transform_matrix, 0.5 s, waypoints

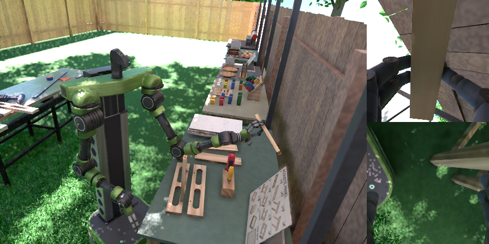R 313 -134 590, 33 10 -94, 92 -27 29, 126, tips 0 -75 146, 12 74 147, -12 74 147. L 703 552 1197, 56 54 62, 21 63 -75, 31, tips 0 23 143, 12 -25 146, -12 -25 146. Base. Camera 1211 -748 1867, -59 67 -46, 73 68 6
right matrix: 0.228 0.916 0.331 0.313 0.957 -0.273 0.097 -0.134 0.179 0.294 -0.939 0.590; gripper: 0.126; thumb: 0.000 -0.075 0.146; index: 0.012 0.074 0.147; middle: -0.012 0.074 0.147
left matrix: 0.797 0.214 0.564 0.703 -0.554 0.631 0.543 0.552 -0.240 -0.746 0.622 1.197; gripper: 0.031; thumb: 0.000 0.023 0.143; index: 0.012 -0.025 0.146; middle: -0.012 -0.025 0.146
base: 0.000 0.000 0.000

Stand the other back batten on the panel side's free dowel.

right matrix: 0.228 0.916 0.331 0.313 0.957 -0.273 0.097 -0.134 0.179 0.295 -0.939 0.590
left matrix: 0.703 0.023 0.711 0.703 -0.365 0.869 0.333 0.485 -0.610 -0.494 0.619 1.219; gripper: 0.016; thumb: 0.000 -0.014 0.124; index: 0.012 0.010 0.129; middle: -0.012 0.011 0.129
